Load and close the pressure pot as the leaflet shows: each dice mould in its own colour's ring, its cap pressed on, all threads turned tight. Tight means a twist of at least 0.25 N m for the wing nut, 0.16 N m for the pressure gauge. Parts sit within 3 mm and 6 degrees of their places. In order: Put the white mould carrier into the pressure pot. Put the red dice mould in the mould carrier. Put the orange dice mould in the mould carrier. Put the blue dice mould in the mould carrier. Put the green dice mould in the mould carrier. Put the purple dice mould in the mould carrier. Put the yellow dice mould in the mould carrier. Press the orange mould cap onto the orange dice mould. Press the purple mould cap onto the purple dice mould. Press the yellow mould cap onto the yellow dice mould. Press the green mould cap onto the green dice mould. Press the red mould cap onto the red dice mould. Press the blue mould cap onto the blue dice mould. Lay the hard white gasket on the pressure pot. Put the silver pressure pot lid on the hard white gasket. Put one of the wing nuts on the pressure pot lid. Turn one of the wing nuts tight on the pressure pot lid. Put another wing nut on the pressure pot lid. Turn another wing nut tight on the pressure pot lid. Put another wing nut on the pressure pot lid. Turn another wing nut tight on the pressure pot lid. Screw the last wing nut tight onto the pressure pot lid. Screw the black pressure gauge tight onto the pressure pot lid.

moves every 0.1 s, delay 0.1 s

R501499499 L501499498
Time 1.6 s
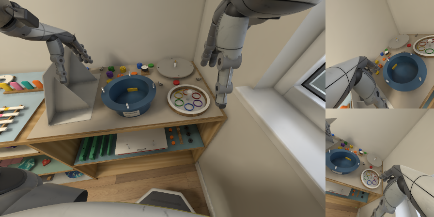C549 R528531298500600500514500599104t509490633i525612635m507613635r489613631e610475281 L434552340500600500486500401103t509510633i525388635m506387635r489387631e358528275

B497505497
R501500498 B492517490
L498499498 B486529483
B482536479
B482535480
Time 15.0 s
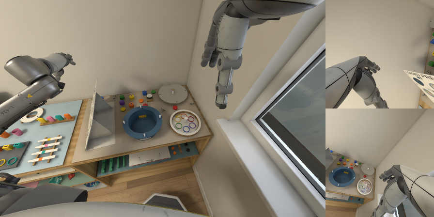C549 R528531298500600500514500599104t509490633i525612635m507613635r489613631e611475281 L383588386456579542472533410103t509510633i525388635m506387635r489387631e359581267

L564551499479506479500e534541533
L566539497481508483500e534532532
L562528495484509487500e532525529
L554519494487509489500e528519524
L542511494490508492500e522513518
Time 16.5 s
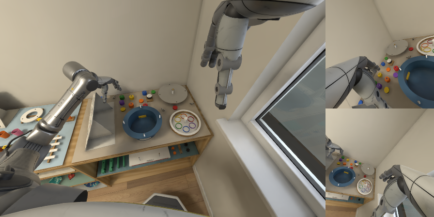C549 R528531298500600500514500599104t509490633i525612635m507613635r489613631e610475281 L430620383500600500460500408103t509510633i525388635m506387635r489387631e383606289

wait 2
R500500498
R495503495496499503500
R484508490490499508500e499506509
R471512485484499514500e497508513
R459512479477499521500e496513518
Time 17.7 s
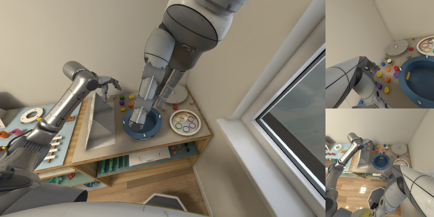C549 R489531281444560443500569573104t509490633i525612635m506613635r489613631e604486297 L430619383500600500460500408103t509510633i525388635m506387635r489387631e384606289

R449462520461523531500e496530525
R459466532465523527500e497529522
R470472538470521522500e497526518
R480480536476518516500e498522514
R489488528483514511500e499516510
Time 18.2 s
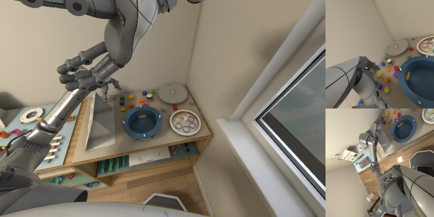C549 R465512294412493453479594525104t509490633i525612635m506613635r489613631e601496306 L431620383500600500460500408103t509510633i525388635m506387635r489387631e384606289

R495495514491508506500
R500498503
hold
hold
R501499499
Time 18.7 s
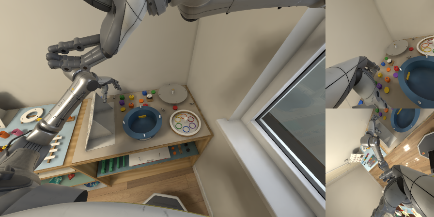C549 R461509303408478467472595513104t509490633i525612635m506613635r489613631e601500308 L431620382500600500460500408103t509510633i525388635m506387635r489387631e384606289

hold
Li498500500m499514500r500505501
Li495500500m498542489r499529498
Li493500500m500559463r499563474
Li494500500m501545449r500560447
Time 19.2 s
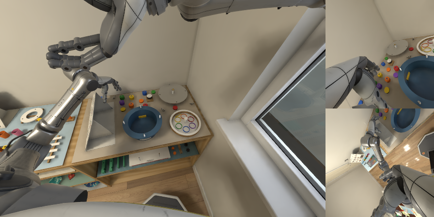C549 R461509303408478467472595513104t509490633i525612635m506613635r489613631e601500308 L431620383500600500460500408096t509510633i522388635m505408633r488398632e384606289

Lm502519461r505531450
Lr502507473
Lm500501495r500501492
Lr500500494
L502499499t501497501i500506501
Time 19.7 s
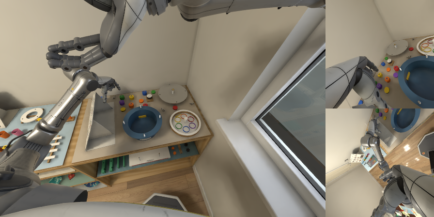C549 R461509303408478467472595513104t509490633i525612635m506613635r489613631e601500308 L431620383500600500460500408073t509510633i517388634m506453581r490458576e384606289

L512503499t501493501i500509501
L524509499500499500500t502490501i500511501
L537514499t502490500i500510500
L546518499501499500500t502491500i500510500
L549519499501499500500t502491500i500510500
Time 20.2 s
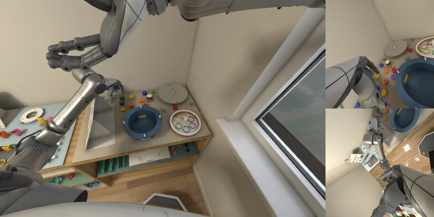C549 R461509303408478467472595513104t509490633i525612635m506613635r489613631e601500309 L440624383500600499461500408056t510499634i517401635m506453580r489457571e389610291

L550520498500499500500t502490500i500510500
L549520498500499500500t502490500i500511500
L550520499501499500500t502491500i500505500
L549520499501499500500t500501500i500501500
L550519499500499500500t500493499i500510499m500500499r500499499
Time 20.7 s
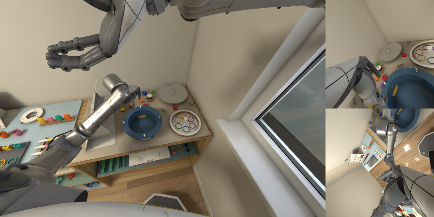C549 R461509303408478467472595513104t509490633i525612635m506613635r489613631e600500308 L466635383500600500463500407033t513484634i517417635m506453580r489457571e406619296

L550519498500499500500t500503500i500501500m501500500r500499500
L549519498501499500500t500499500i499500500
L548520499501499500500t500498500m500500501r500500501
L549520499501499500500t501485498i501513498m500500498r500500499
L549520499501499500500t500499500i500499500m499500500r500501500
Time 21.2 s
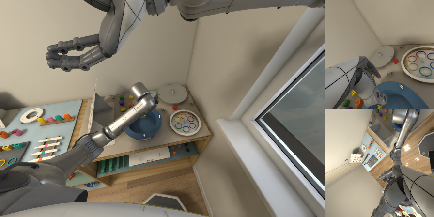C549 R461509303408478467472595513104t509490633i525612635m506613635r489613631e600500308 L496648383500600499465499406028t513481634i516419635m507453580r489456571e430626300

L549520499501498500500t500502500
L548520499t499505501r500500501
L549520499i500498500e529493513
L548520499501499499500e521485522
L547520500500498499500e528486517
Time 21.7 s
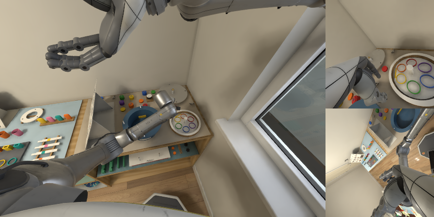C549 R461508303408478467472595513104t509490633i525612635m506613635r489613631e600500308 L520658383499600500467500406028t513480634i516418635m506453580r489457572e445625303

L546520500e539490508
L546518499501499499500e542492502
L537515498
L526510498
L513505499
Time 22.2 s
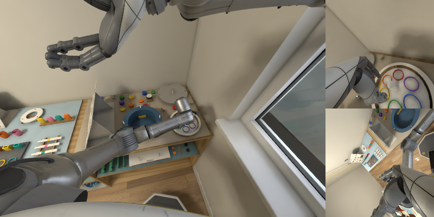C549 R461508303408478467472595513104t509490633i525612635m506613635r489613631e599500308 L544669383499600500469500405028t513480634i516418635m506453580r489456572e464620307

hold
hold
hold
hold
hold
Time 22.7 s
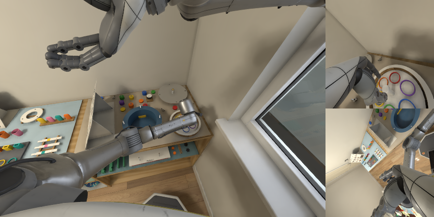C549 R461508303408478467472595513104t509490633i525612635m506613635r489613631e600500308 L548670383500600501469501405028t513480634i516418635m506453580r489456572e468619307

hold
hold
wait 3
L498499499
hold
hold
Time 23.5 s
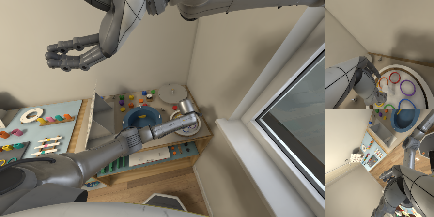C549 R461508303408478467472595513104t509490633i525612635m506613635r489613631e600500308 L548670383500600501469501405028t513480634i516418635m506453580r489456572e467619307

hold
L499507498t501496500i500502500
L498515497499499500500t501492500i500506500
L498517497t502490500i500509500
L499514499500500500500t502489500i500511500
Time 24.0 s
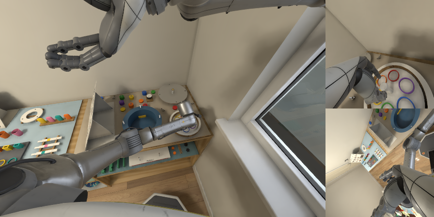C549 R461508303408478467472595513104t509490633i525612635m506613635r489613631e600500308 L547675383500600500470500405021t514475634i517422635m506453580r489456572e468620306

L499507499t502489500i500511500
Lt500500499i500509500
Lt500496498i500503498m501499499r500500499
Lt501486495i502512495m501500497r500500497
Lt502476492i503519492m500500496r500500497
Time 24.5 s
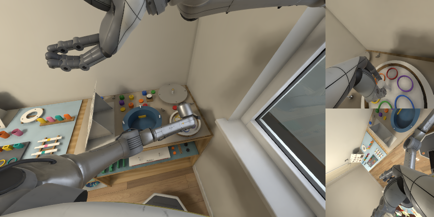C549 R461508303408478467472595513104t509490633i525612635m506613635r489613631e600500308 L547678383500600500470500405010t515469634i517431635m507453579r489456571e468621305

Lt502476492i503520493r500500497
Lt502476492i504521492m500500497r500500497
Lt502476492m500500497r500500497
Lt502476492m500500497r500500497
Lt502477492i503522492m500500497r500499497
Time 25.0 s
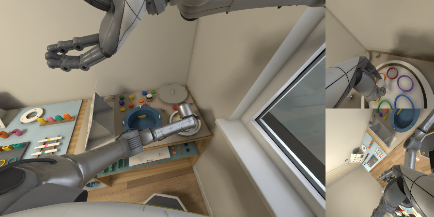C549 R461508303408478467472595513104t509490633i525612635m506613635r489613631e600500308 L547678383500600500470500405008t516467634i518432635m507453573r489456565e468621305

L499492499t502477492m500500497r500499497
L499480499t502477492m500500497r500499497
L494467498500501500500t502477492m500500497
L485458497500502500500t502477492m500499498r500499498e480497510
L476456495500503500500t502477492e471496512
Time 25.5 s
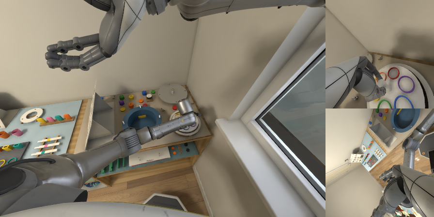C549 R461508303408478467472595513104t509490633i525612635m506613635r489613631e599500308 L544666382500600500468500405008t516467634i519432635m507453569r489455561e462620307

L470458495500504500500t502477492m500499499r500498499e462490518
L467460495499504500500t503477492e462489516
L465460495499504501500t503477492e469494508
L463466493499505501500t503477492e469497503
L459477492499505501500t503477492e463498500
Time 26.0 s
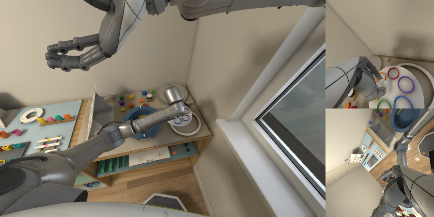C549 R461508303408478467472595513104t509490633i525612635m506613635r489613631e600500308 L527645380500600501461501408008t516467634i519432635m507452568r489453560e443618312

L454489492499506500500t503477492e457499495
L450496492499506500500e454499491
L448500492499506500500
L448502492499507500500
L449502491499507501500
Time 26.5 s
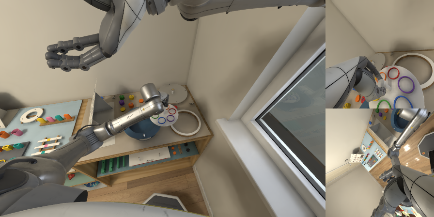C549 R461508303408478467472595513104t509490633i525612635m506613635r489613631e600500308 L503643376500600501452501412008t516467634i519432635m507452568r489453560e423618307

L449501491500507501500
L451500492500506500500
L451499492499506500500
L457499492499505500500
L468499494500504500500
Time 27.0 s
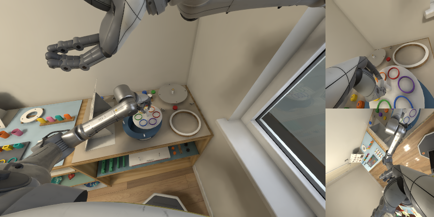C549 R461508303408478467472595513104t509490633i525612635m506613635r489613631e600500308 L476643372500600501442500419008t516467634i519432635m507452568r489453560e398614297

L481499496
L493498498499501500500
L500498499
R502499498
hold
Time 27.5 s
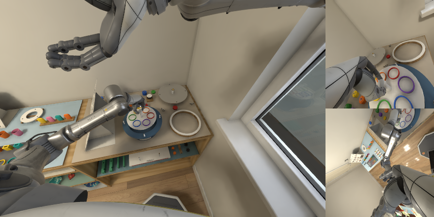C549 R461508303408478467472595513104t509490633i525612635m506613635r489613631e600500308 L469644371500600500439500421008t516467634i519432635m507452568r489453560e390610292

hold
hold
Lt505477492
hold
Lt506477492
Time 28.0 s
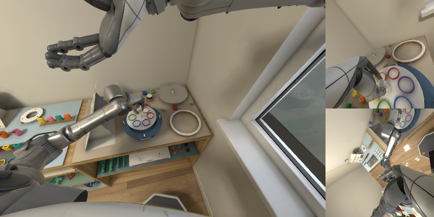C549 R461508303408478467472595513104t509490633i525612635m506613635r489613631e600500308 L469644371500600500439500421008t516467634i519432635m507452568r489453560e390610292

Lt506477492
Lt506477492
Lt506477492
L502498498t506477492
Lt506477492
Lt506477492
Lt507477492
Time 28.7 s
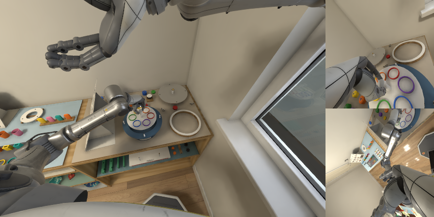C549 R461508303408478467472595513104t509490633i525612635m506613635r489613631e600500308 L469644371500600500439500421008t516467634i519432635m507452568r489453560e390610292

Lt507477492
L501500499t507477492
L501511501499498499500t507477492
L502522502498497498500t507477492
L502524501t507477492
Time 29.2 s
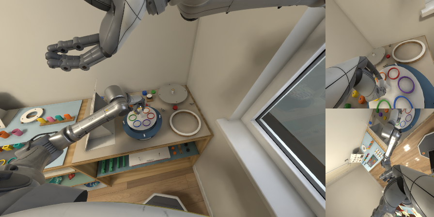C549 R461508303408478467472595513104t509490633i525612635m506613635r489613631e600500308 L469646372501600499440500420008t516467634i519432635m507452568r489453560e391611292

L501522499t507477492
L501524498t508477492
L501528498t508477492
L504534498t508475491i501520492
L506536497t508474491i501519493
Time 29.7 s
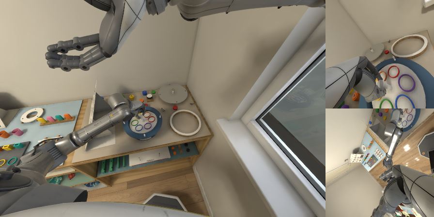C549 R461508303408478467472595513104t509490633i525612635m506613635r489613631e601500309 L469660373502600498441500419009t515468634i519433634m507452568r489453560e394616289

L503526499t500487495i501510496
L500519498t500487495i502511496
L499512498t498509504i498491504m500501513r500504511
Lt499507504i499493504
L500499499t498506502i499495502m500500509
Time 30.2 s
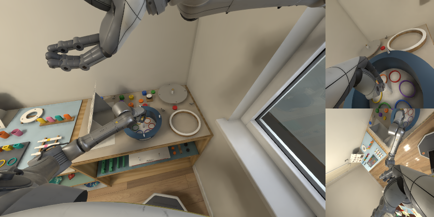C549 R461508303408478467472595513104t509490633i525612635m506613635r489613631e600500309 L470673372502600498441500419000t518455631i518442632m507453571r489455563e397621286

Lt500496499i502511496m500500499r500499500
Lt501485494i504521491m500500496r500500497
Lt501482493i503519492r500500497
Lt501483493m500500497r500500497
Lt501485494i502515494m500500497r500500497
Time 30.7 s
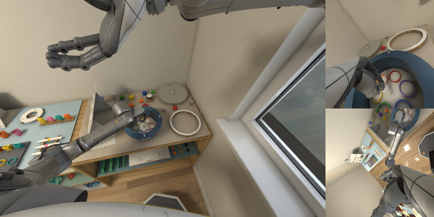C549 R461508303408478467472595513104t509490633i525612635m506613635r489613631e600500309 L470672372502600498441500419000t518455632i519444633m507453576r489457568e397621286

L500494499t500487495i502512495m500500497r500500497
L500485499t500490496i501509496m500500497r500499497
L500478499t498507502i498493502m500500506r500500506
L501476498i499494502m500500508r500501506
L501475498t499506502i499495502r500500506
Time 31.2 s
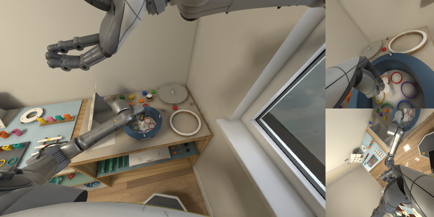C549 R461508303408478467472595513104t509490633i525612635m506613635r489613631e600500308 L470667372502600498441500419000t518456632i518442634m507453574r489456566e396619286

L501475499
L500476499r500500501
L500476499
L501476499
L501476499
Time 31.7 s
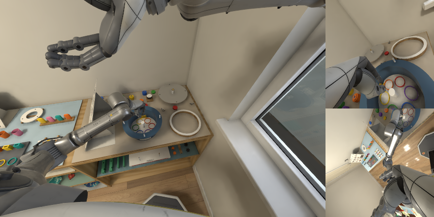C549 R461508303408478467472595513104t509490633i525612635m506613635r489613631e600500308 L469654372502600498441500419000t517462634i517437636m507453580r489457571e393615290

L501477499
L501480498
L500486498
hold
hold
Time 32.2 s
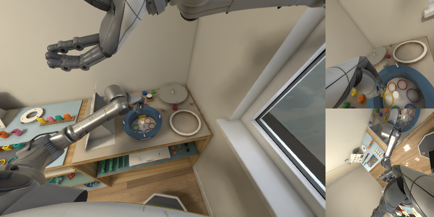C549 R461508303408478467472595513104t509490633i525612635m506613635r489613631e600500308 L469644372502600498441500419000t517462634i517437636m507453580r489457571e391611293

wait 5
L501499499
L502499499
hold
hold
L502512499
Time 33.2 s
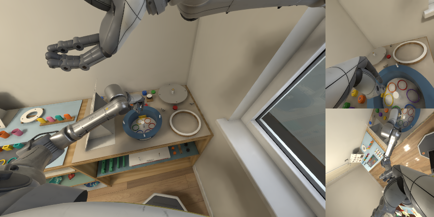C549 R461508303408478467472595513104t509490633i525612635m506613635r489613631e600500308 L470644372502600498441500419000t517462634i517437636m507453580r489457571e391611293

L502524498
L501525498
L500522499
L501525499
L501528498
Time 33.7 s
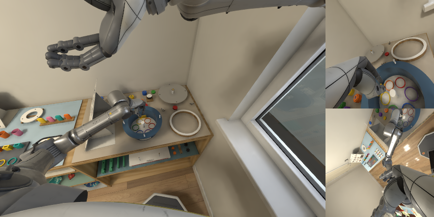C549 R461508303408478467472595513104t509490633i525612635m506613635r489613631e600500308 L470654372502600498441499419000t517462634i517437636m507453580r489457571e393615290

L501531498
L501531499
L501525499
L500518498
L500514498
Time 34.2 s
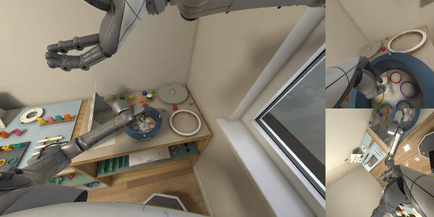C549 R461508303408478467472595513104t509490633i525612635m506613635r489613631e600500308 L470670372502600498441499419000t517462634i517437636m507453580r489457571e397620286

L500514498
L500515499
hold
hold
hold
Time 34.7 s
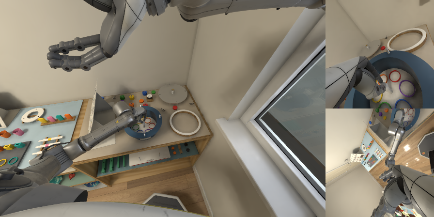C549 R461509304408478467472595514104t509490633i525612635m506613635r489613631e600501311 L470672374502600498441500419000t517461634i517437636m507453580r489457571e398621288

Lt500500501
Lt500499501
L499513498t500501501i500498500
L499504498502500500500t499505501i499494500
L500494498t498511500i499491500
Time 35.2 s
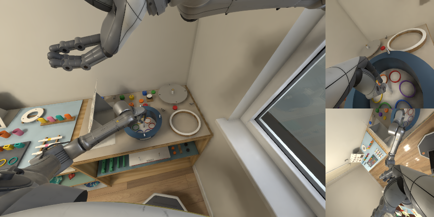C549 R461509304408478467472595513104t509490633i525612635m506613635r489613631e600501310 L470672374501600498441499419001t516462634i517436636m507453581r489457571e398621288

L500485498502500500500t497516500i499489500
L500479497502500500500t498512499i500489500
L500485496t499508500i500490500
L501493497t499504500
hold
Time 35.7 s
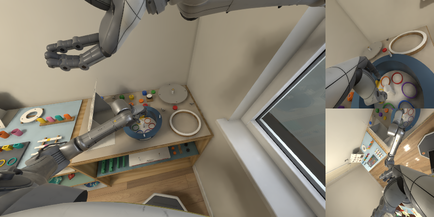C549 R461508303408478467472595513104t509490633i525612635m506613635r489613631e600500309 L470666372501600500441501419026t514479634i516420636m507453581r489457571e396619286

hold
hold
hold
hold
hold
